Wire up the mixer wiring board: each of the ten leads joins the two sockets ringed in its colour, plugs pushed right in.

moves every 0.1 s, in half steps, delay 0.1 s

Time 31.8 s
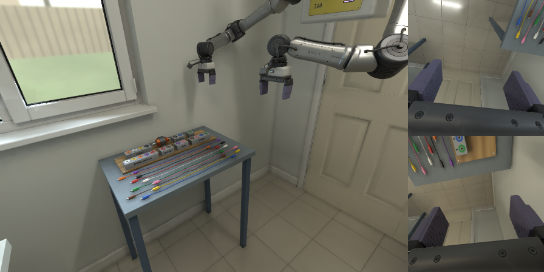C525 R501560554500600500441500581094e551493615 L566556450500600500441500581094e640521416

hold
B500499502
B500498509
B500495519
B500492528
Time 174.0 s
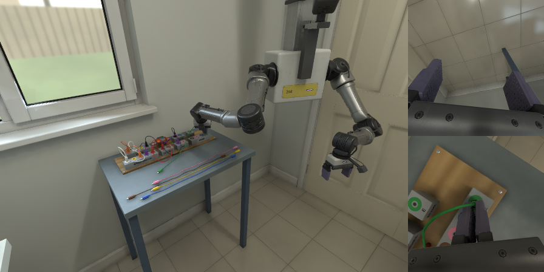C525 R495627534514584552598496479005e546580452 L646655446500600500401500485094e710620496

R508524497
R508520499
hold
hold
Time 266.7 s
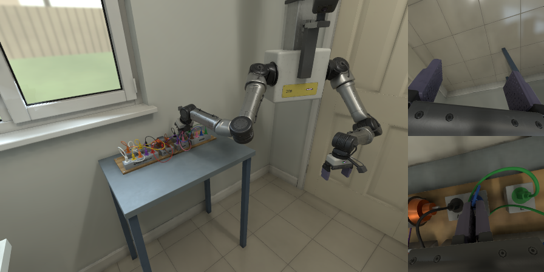C525 R458628534464583543581505558005e539598464 L645655446500600500401500485094e710619496

hold
R508528499
hold
R508526499
R504516498498500496500
R502504500500500500512
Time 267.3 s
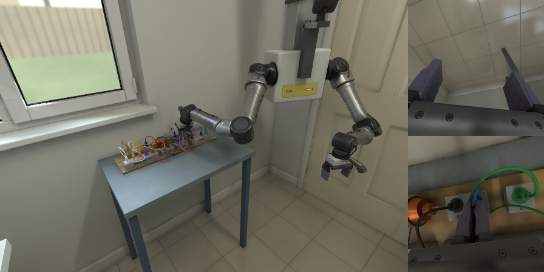C525 R458628534464583543581505558005e539598464 L645655446500600500401500485094e710620496

R500502500
hold
hold
hold
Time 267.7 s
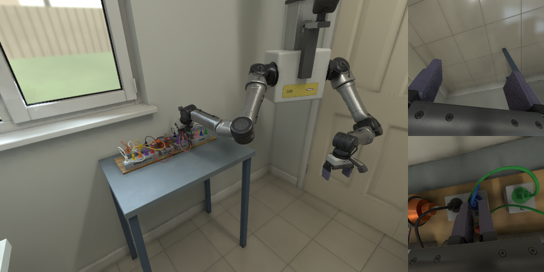C525 R458628534463583543581505559017e539598464 L646655446500600500401500485094e710620496

hold
hold
hold
R500500500501504494504
R498500500501508488500
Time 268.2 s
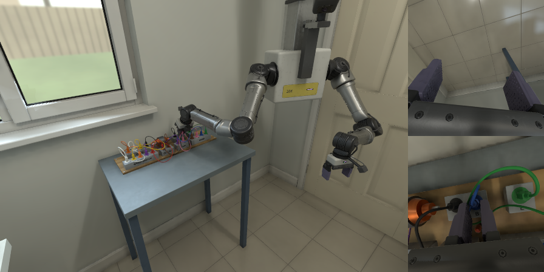C525 R458628534464583543581505558017e538597464 L646655446500600500401500485094e710620496

R496502500501514490500
R496506500500516496500
R500510500500514498500
R500512500500512500479
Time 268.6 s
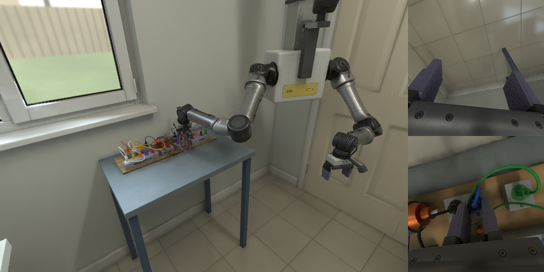C525 R457629534473584546587500550021e535595464 L646655446500600500401500485094e710620496

R500508500
hold
hold
hold
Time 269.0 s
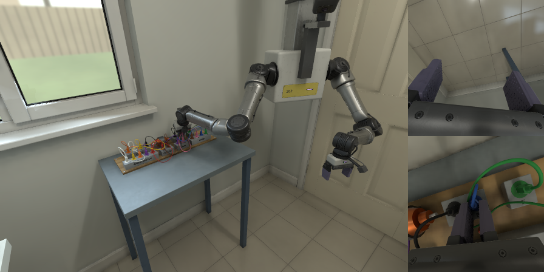C525 R457630534475584547588500547012e535595464 L646655446500600500401500485094e710620496

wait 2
R500498500
R500494500
R498488500
R498484500500500500500
R498480500
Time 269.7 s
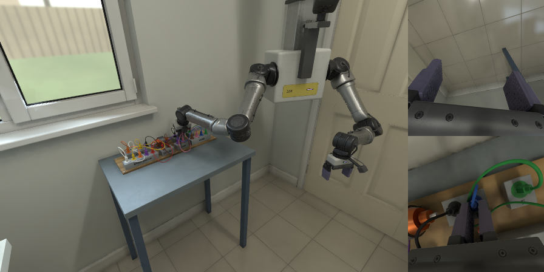C525 R457629534475585546588500547012e534594464 L647655446500600500401500485094e710620496

R498476500502496500500
R500480500502488500500
R502486500500478500500
R504486502500466500500
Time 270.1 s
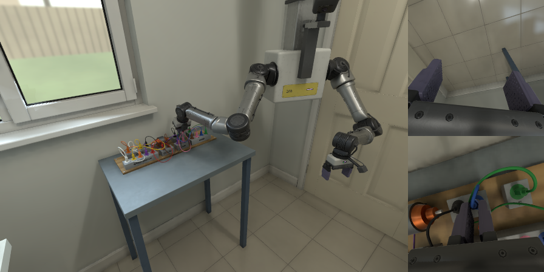C525 R457625534471585545584500554012e535594463 L646655446500600500401500485094e710620496

R504488502500456500500e510520505
R504492502500450500500e509528509
R504496502500446500500e507532515
R504500504500446500500
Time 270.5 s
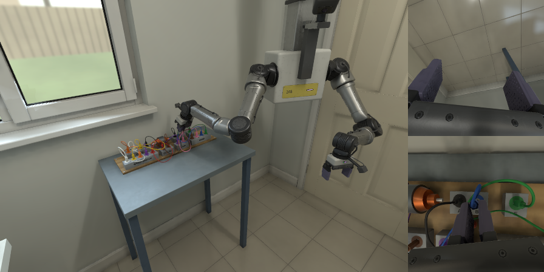C525 R458623534458585532561500579012e536599465 L646655446500600500401500485094e710620496

R502506504500450500500
R500508504500460500500
R500508502500472500500
R500504500500486500500
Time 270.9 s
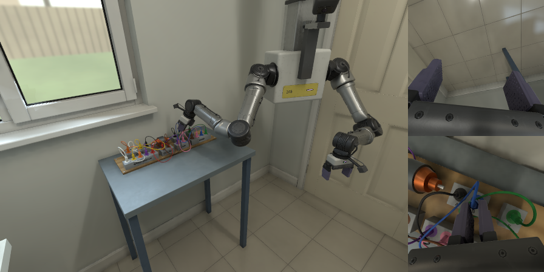C525 R458624535450585518534500594012e536604469 L646655446500600500401500485094e710620496

hold
hold
hold
R508504503502500498500
R514510503
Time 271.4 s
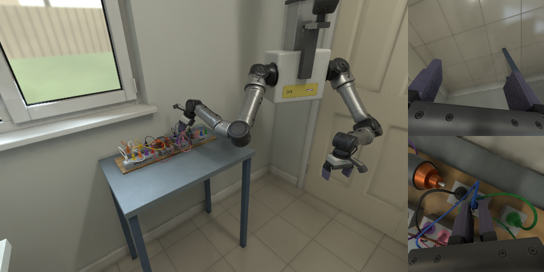C525 R458624535450585518533500594012e536605469 L646655446500600500401500485094e710620496

R512516501502500498500
R506516501504500498500
R496510500
R490504501502500498500
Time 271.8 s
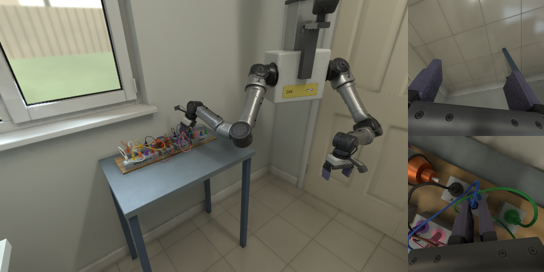C525 R460627535451585520533497594012e539606469 L646655446500600500401500485094e710620496

R488500501
R492500501
R496504500
R500510498
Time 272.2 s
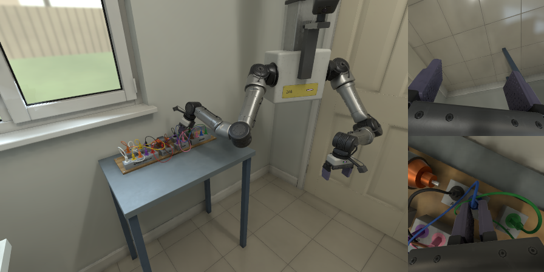C525 R458627535452585520533496594012e537606470 L646655446500600500401500485094e710620496

R502514498
R504518498
hold
hold
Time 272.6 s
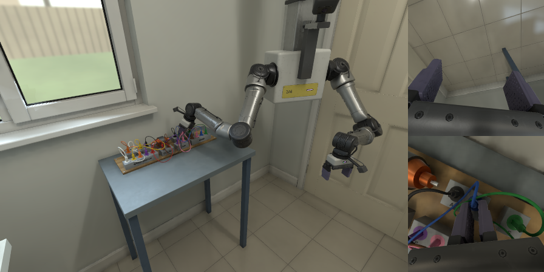C525 R458629535450584521533496594012e539607470 L646655446500600500401500485094e710620496

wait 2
R502506500500500498500
R500502500500500500510
R500502500500500500506
hold
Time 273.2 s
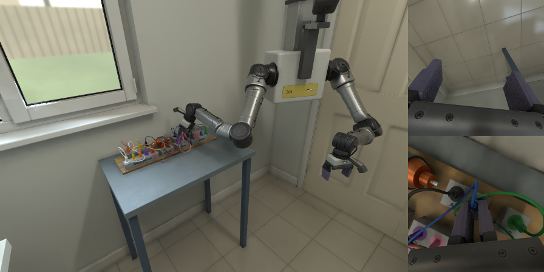C525 R458629535450584521533496594012e539607470 L646655446500600500401500485094e710620496

hold
R500498500
R500490500496500500500
R500484500492500501500
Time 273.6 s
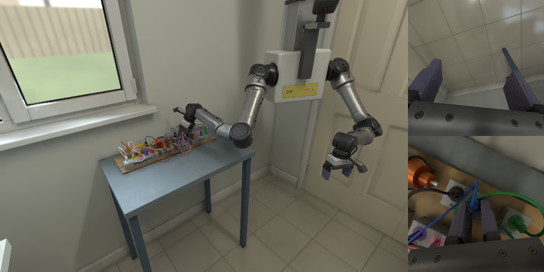C525 R458629535450584521533496594018e538607470 L646655446500600500401500485094e710620496

R500486500
hold
hold
R500502500500500500483
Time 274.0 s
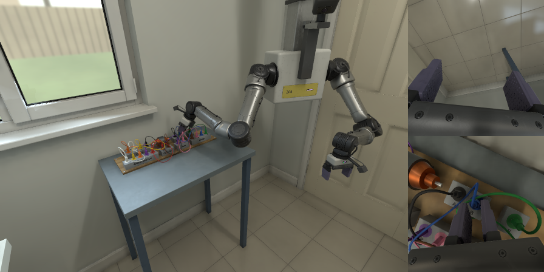C525 R458627535450585518533500594018e537606470 L646655446500600500401500485094e710620496

hold
hold
hold
hold
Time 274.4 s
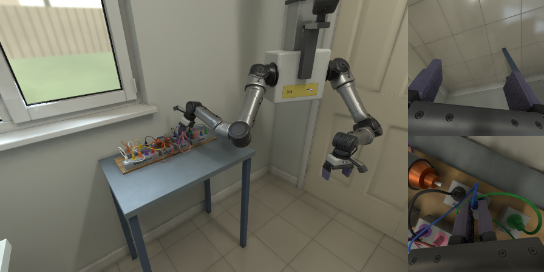C525 R458627535450585518533500594006e537606470 L646655446500600500401500485094e710620496

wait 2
R502506498
R504510498
R506520499
R506526499
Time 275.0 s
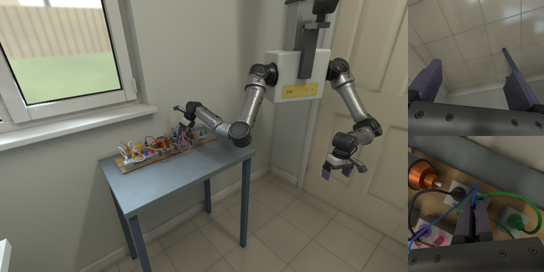C525 R458627535449584518533500594005e538606470 L646655446500600500401500485094e710620496

R508528499498500496500
R508524499
hold
hold
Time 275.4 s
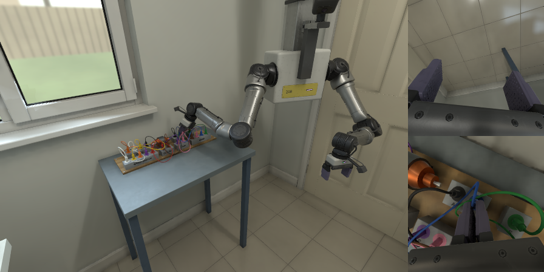C525 R458628535447583518533500594005e539607470 L645655446500600500401500485094e710620496

R504514498498500496500
R502504500500500500512
R500502500
hold
hold
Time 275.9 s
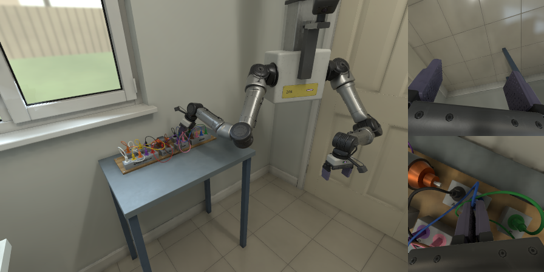C525 R458628535447583519533500594005e539607470 L646655446500600500401500485094e710620496

hold
hold
R502496500
R508482497
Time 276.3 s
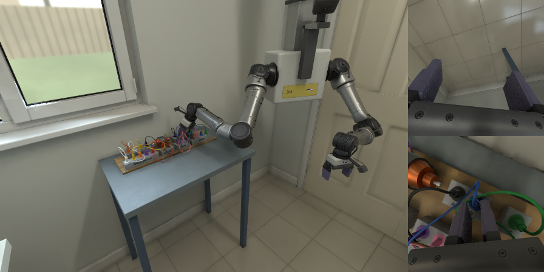C525 R458628535447583518533500594017e539607470 L646655446500600500401500485094e710620496

R519464492
R528444480
R534428473
R538414459
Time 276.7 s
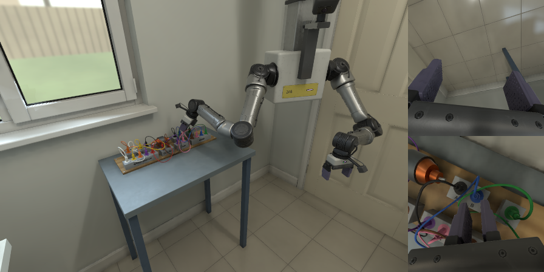C525 R463619532447583518533500594017e541602465 L646655446500600500401500485094e710620496

R536406449500500500520
R531404438
R526408434500500500540
R519420435
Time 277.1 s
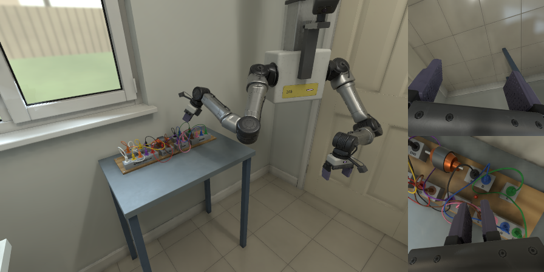C525 R470600521447583518533500594018e547592457 L646655446500600500401500485094e710620496

R515436443500500500540
R508452454500500500540e519476486
R505466466500500500537e513486491
R502482482
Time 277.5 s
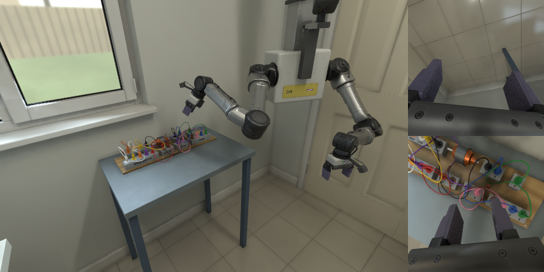C525 R473587510447583518533500594054e551586453 L646655446500600500401500485094e710620496

hold
hold
hold
hold
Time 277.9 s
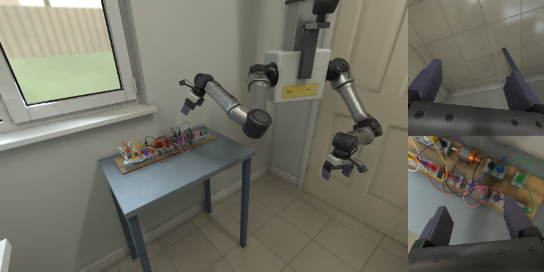C525 R473586509447583518533500594077e551586453 L646655446500600500401500485094e710620496

hold
hold
hold
hold
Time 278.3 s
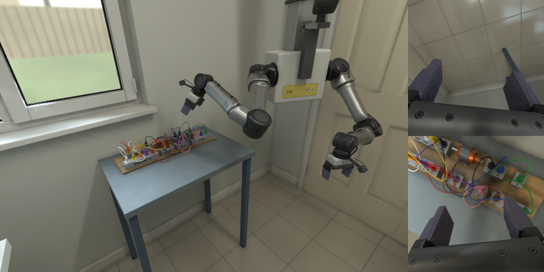C525 R473586509447583518533500594077e551586453 L646655446500600500401500485094e710620496

hold
hold
hold
hold
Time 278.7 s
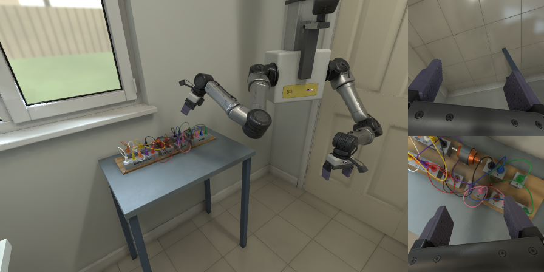C525 R473586509447583518533500594077e551586453 L646655446500600500401500485094e710620496

done
